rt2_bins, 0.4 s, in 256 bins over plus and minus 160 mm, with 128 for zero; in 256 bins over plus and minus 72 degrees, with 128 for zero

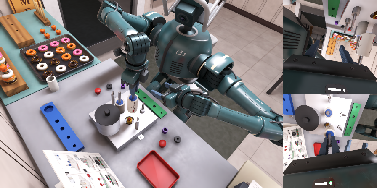R 405 83 240, 0 0 -100, -93 -37 0, 11. L 277 111 189, -6 -89 -44, 100 -5 -3, 66. Base. Camera 716 426 771, -46 -45 -76, -76 64 8

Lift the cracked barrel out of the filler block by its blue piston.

0 62 118 150 127 128 128 255 136 141 127 110 127 129 102 128 128 128
